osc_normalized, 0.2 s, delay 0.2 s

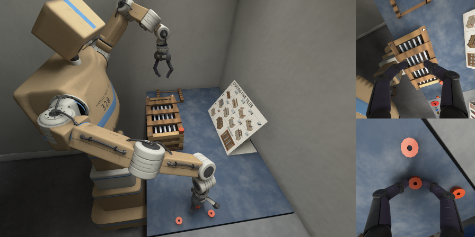R 475 -421 16, 0 0 -100, -74 -67 0, 24, tips 0 -21 145, 0 19 145. L 380 207 350, 0 0 -100, 94 -34 0, 34, tips 0 26 146, 0 -25 146. Base. Camera 333 -691 821, 12 73 -68, 99 -14 2

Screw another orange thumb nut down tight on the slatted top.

[0.000, 0.000, 0.000, 0.000, 0.000, 0.000, 0.87, 0.000, 0.011, 0.001, 0.000, -0.012, -0.004, 0.000, 0.000, 0.000, 0.000, 0.000, 0.000, 0.46, 0.000, 0.000, 0.000, 0.000, 0.000, 0.000, 0.000, 0.000, 0.000]
